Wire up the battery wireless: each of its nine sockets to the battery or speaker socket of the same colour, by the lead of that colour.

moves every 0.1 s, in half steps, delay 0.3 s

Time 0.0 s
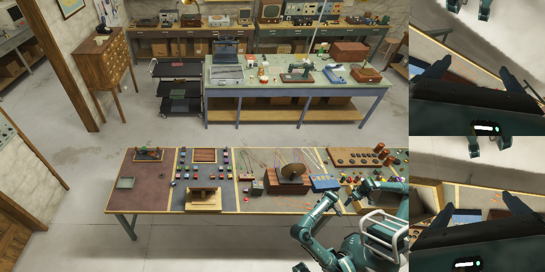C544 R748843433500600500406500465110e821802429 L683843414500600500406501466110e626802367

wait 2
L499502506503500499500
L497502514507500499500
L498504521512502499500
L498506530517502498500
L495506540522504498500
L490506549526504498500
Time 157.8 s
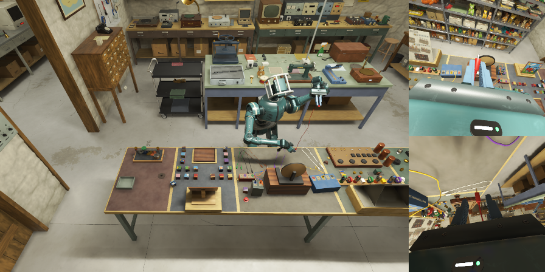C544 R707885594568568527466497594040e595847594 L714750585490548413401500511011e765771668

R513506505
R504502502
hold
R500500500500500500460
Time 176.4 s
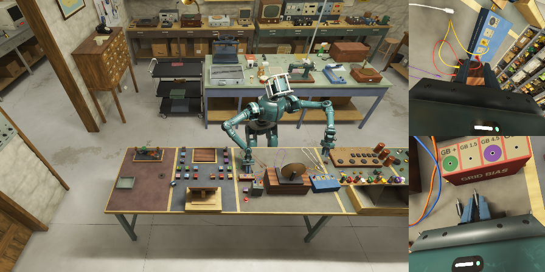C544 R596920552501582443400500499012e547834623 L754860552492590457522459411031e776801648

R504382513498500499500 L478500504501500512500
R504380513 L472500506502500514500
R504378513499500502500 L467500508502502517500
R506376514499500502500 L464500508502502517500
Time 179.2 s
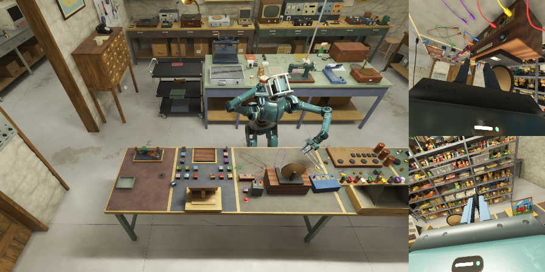C544 R609752593489511401401500511012e553787636 L709858563429565474534499406031e779816645

R500500500
hold
hold
hold
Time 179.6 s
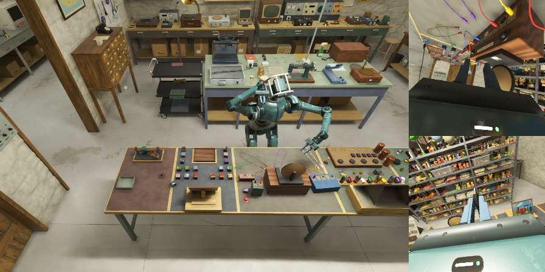C544 R609748593489510401401500511012e555786636 L708858563429565474534500406031e779816645

hold
hold
hold
hold
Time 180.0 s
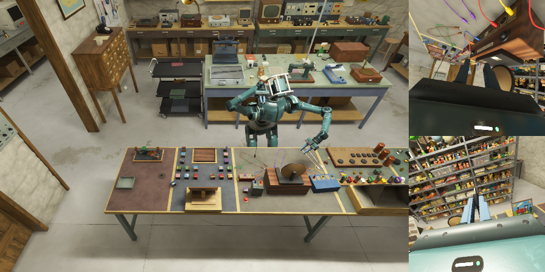C544 R609749593489510401401500511012e555786636 L708858563429565474534500406031e779816645

hold
hold
hold
hold
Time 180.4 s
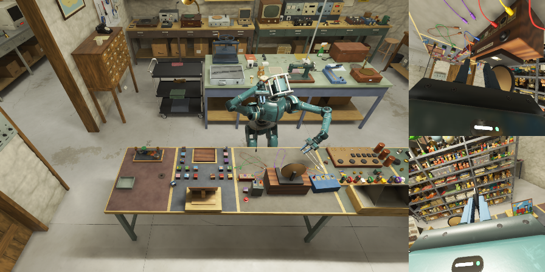C544 R609749593489510401401500511012e555786636 L708858563429565474534500406031e779816645

hold
hold
hold
hold
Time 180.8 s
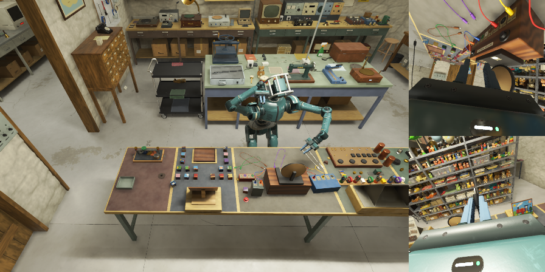C544 R609749593489510401401500511012e554786636 L708858563429565474534500406031e779816645

hold
hold
hold
hold
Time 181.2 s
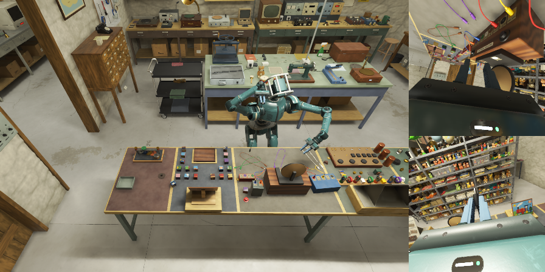C544 R609749593489510401401500511012e554786636 L708858563429565474534500406031e779816645

hold
hold
hold
hold
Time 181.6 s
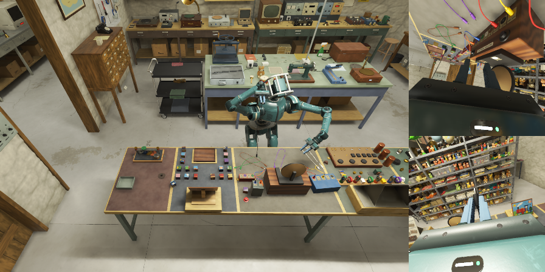C544 R609749593489510401401500511012e555786636 L708858563429565474534500406031e779816645

hold
hold
hold
hold
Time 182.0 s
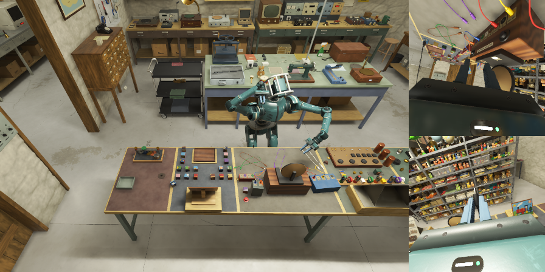C544 R609749593489510401401500511012e555786636 L708858563429565474534500406031e779816645

hold
hold
hold
hold
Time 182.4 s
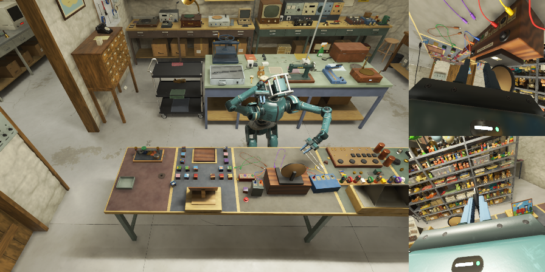C544 R609749593489510401401500511012e555786636 L708858563429565474534500406031e779816645

hold
hold
hold
hold
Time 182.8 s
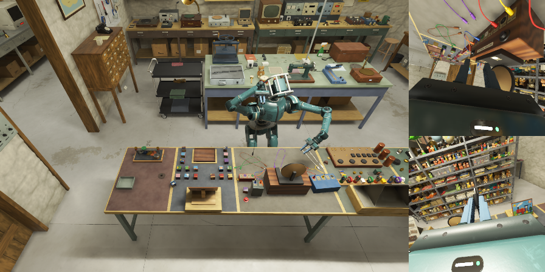C544 R609749593489510401401500511012e555786636 L708858563429565474534500406031e779816645

hold
hold
hold
hold
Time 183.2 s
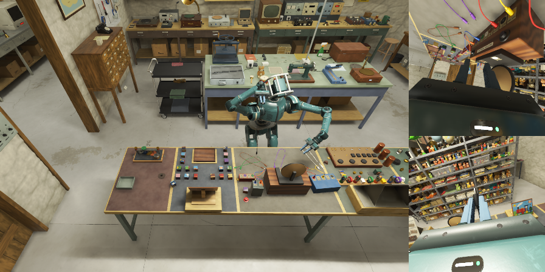C544 R609749593489510401401500511012e555786636 L708858563429565474534500406031e779816645

hold
hold
hold
hold
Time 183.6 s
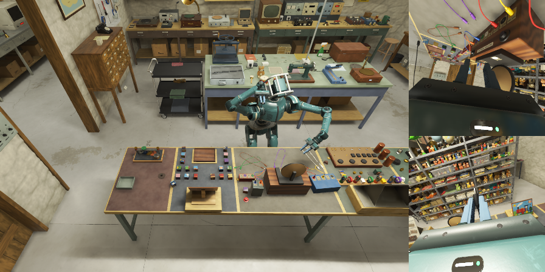C544 R609749593489510401401500511012e555786636 L708858563429565474534500406031e779816645

hold
hold
hold
hold
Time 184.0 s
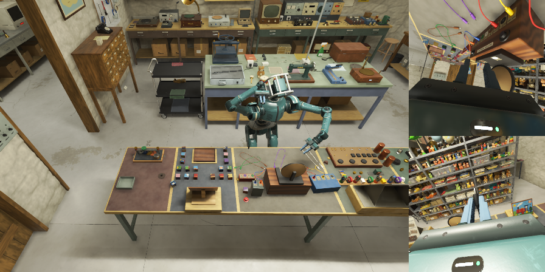C544 R609749593489510401401500511012e555786636 L708858563429565474534500406031e779816645

hold
hold
hold
hold
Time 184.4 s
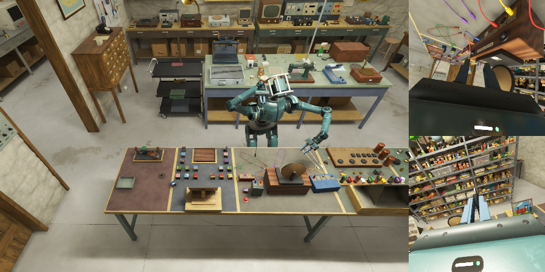C544 R609749593489510401401500511012e555786636 L708858563429565474534500406031e779816645

hold
hold
hold
hold
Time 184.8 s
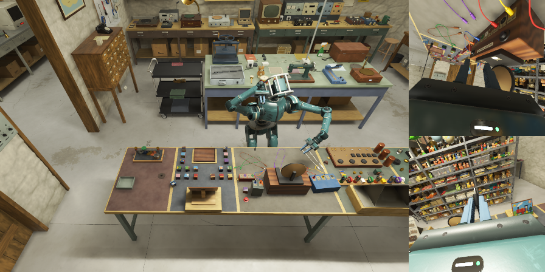C544 R609749593489510401401500511012e555786636 L708858563429565474534500406031e779816645

hold
hold
hold
hold
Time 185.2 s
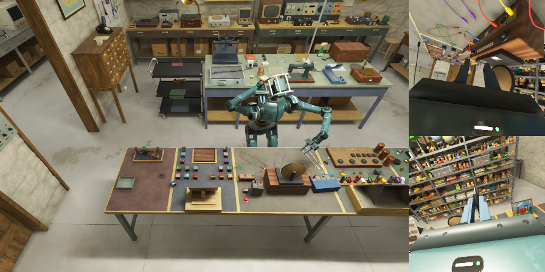C544 R609749593489510401401500511012e555786636 L708858563429565474534500406031e779816645

hold
hold
hold
hold
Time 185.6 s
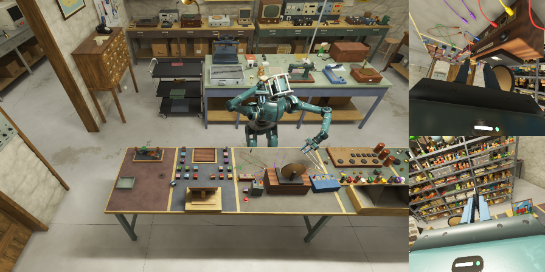C544 R609749593489510401401500511012e555786636 L708858563429565474534500406031e779816645

hold
hold
hold
hold
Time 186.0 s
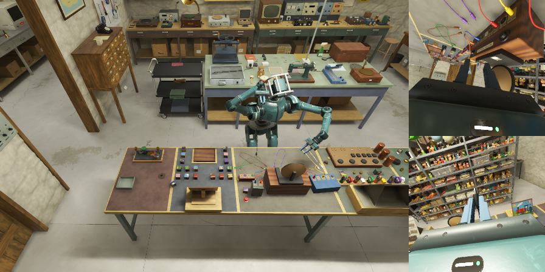C544 R609749593489510401401500511012e555786636 L708858563429565474534500406031e779816645

hold
hold
hold
hold
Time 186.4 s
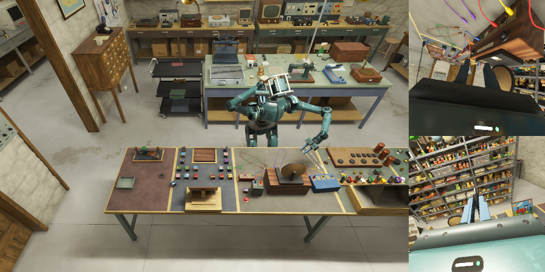C544 R609749593489510401401500511012e555786636 L708858563429565474534500406031e779816645

hold
hold
hold
hold
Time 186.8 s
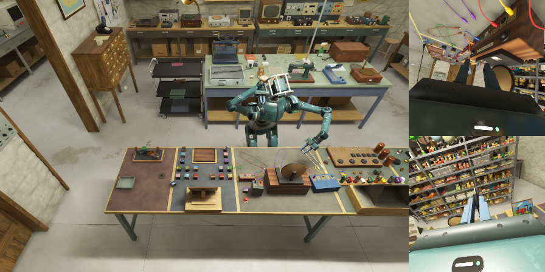C544 R609749593489510401401500511012e555786636 L708858563429565474534500406031e779816645

L479506510
L451512520500502500500
L421520531500506500500
L398528540500508500500
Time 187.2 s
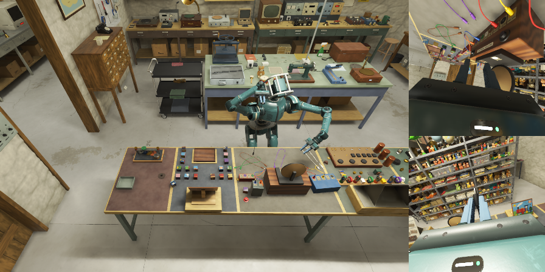C544 R609749593489510401401500511012e555786636 L708858563429565474534500406031e779816645

L387532545500510500500
L382532549501514498500
L382532549501518498500
L381532551500522500500
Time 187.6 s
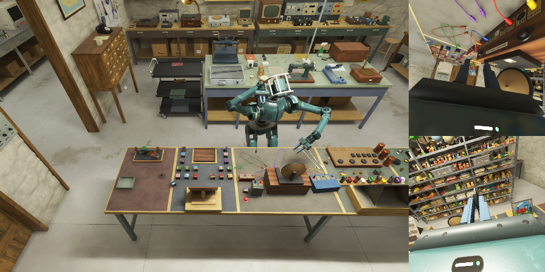C544 R609749593489510401401500511012e555786636 L692863569428565476531500405031e776815642

L381534551500530500500
L383532552500536500500
L380532553499542502500
L385532548500544504500
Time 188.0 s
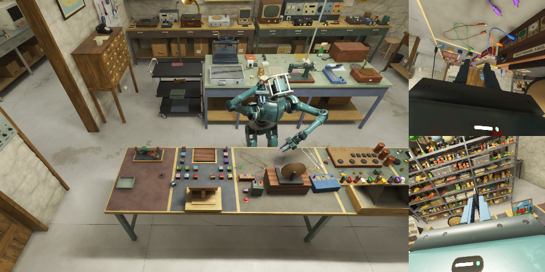C544 R609749593489510401401500511012e555786636 L666870580426566487518500402031e764814632

L403528535501530503500
L426522520
L452516511
L476510503
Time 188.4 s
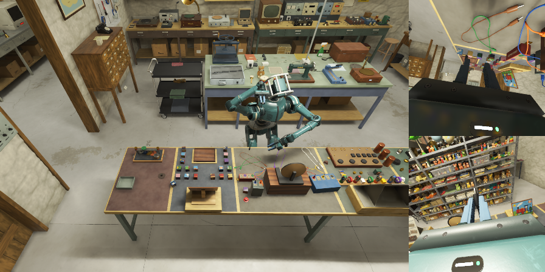C544 R609749593489510401401500511012e555786636 L640878591424565510487500401031e745824622

L491504500
hold
hold
hold
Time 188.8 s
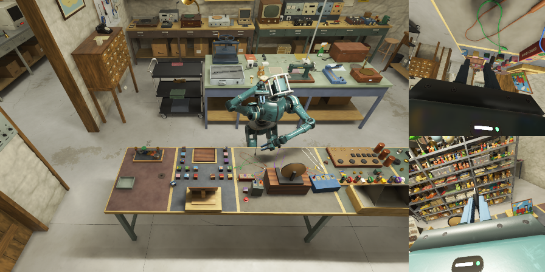C544 R609749593489510401401500511012e555786636 L629881594425565513483500401031e735827619

hold
hold
hold
hold
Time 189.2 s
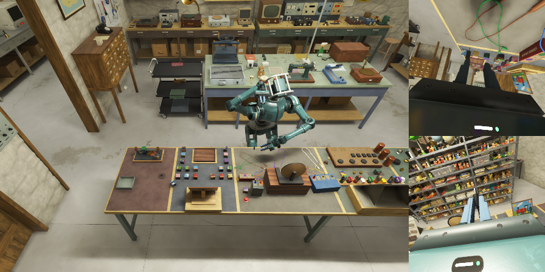C544 R609749593489510401401500511012e555786636 L628881595425565513483500401031e735827619

hold
hold
hold
hold
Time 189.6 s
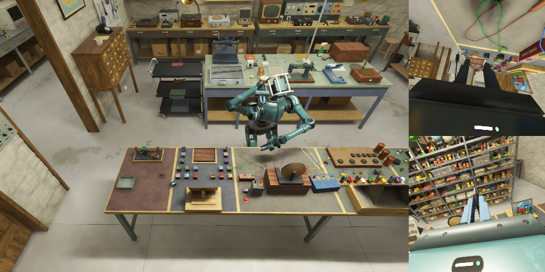C544 R609749593489510401401500511012e554786636 L628881595425565513483500401031e735827619

hold
hold
hold
hold
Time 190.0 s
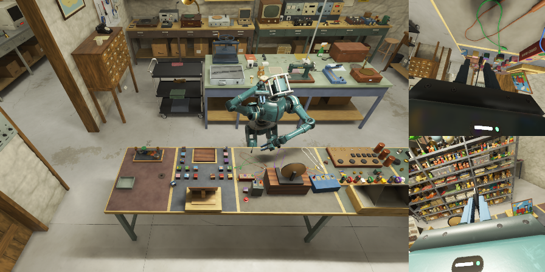C544 R609749593489510401401500511012e554786636 L628881594425565513483500401031e735827619

hold
hold
hold
hold
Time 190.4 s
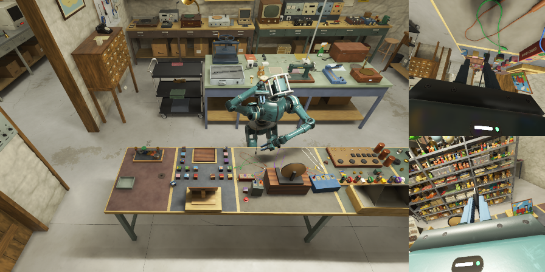C544 R609749593489510401401500511012e554786636 L628881594425565513483500401031e735827619

hold
hold
hold
hold
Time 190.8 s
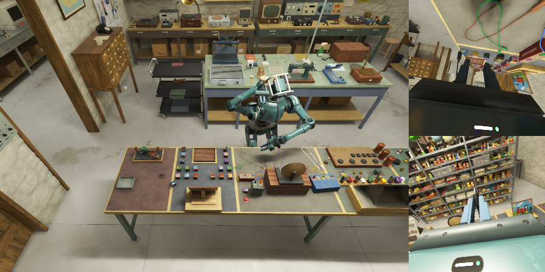C544 R609749593489510401401500511012e555786636 L628881594425565513483500401031e735827619

hold
hold
hold
hold
